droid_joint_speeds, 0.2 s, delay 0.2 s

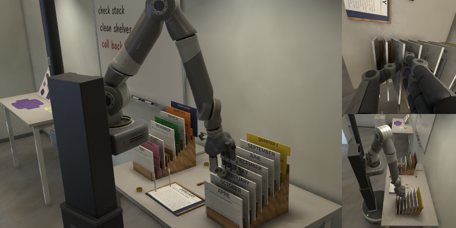R joints 63 29 1 136 65 14 -118, 302 -339 192, 27 -7 -96, 93 -24 27, 0, tips 0 -7 173, 30 14 189, 0 14 190, -30 14 190. Torso joints 920. Base. Camera -889 -1152 861, 71 64 -28, 66 -75 -6

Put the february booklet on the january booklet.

[0.07, -0.02, 0.03, 0.04, 0.03, -0.01, -0.07, 1.00, 0.000, 0.000, 0.000, 0.000, 0.000, 0.000, 0.000, 0.000, 0.000, 0.000, 0.000, 0.000, 0.000, 0.000, 0.000, 0.00]
